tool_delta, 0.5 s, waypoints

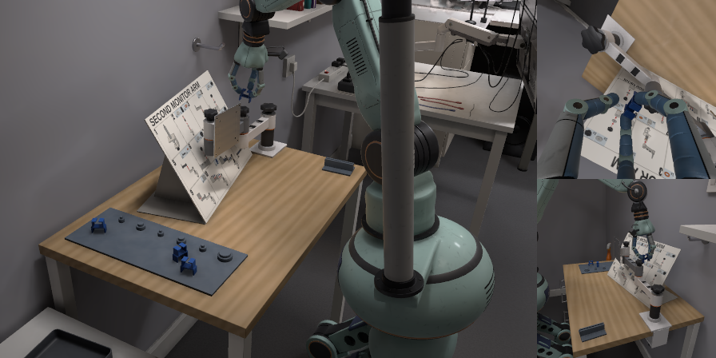R -37 507 1468, -8 97 21, -33 18 -93, 28, tips 0 -21 146, 20 10 147, -20 10 147. Base. Camera 1529, 2 48 88, 100 -5 0

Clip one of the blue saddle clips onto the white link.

R531490573504502517485t500500500i492499498m507500498 B500500500
